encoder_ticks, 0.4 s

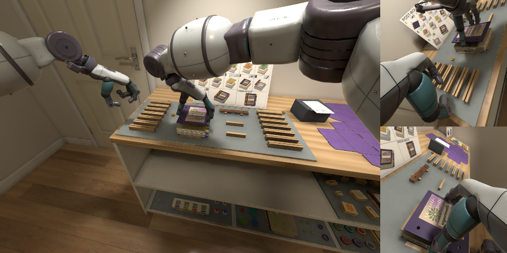R joints 145 -1 -113 73 -82 108 -21, 791 96 77, 7 0 -100, -1 -100 0, 118, tips 22 -13 152, 30 127 154, 6 123 154. L joints 139 74 -94 103 103 -60 -12, 742 388 121, -1 0 -100, -77 64 0, 16, tips 24 -33 133, 26 -84 135, 8 -55 93. Torso joints 271. Base. Camera 266 16 413, 78 15 -61, 18 -98 0
3703,2037,763,2884,1118,3275,1807,118,22,-13,152,30,127,154,6,123,154,3627,2886,974,3214,3216,1362,1909,16,24,-33,133,26,-84,135,8,-55,93,271,0,0,2048

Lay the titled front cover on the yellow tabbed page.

3698,2037,761,2892,1110,3265,1822,102,22,-1,155,30,119,156,6,119,155,3628,2886,974,3215,3216,1362,1909,16,24,-32,133,26,-84,135,8,-55,93,271,0,0,2048
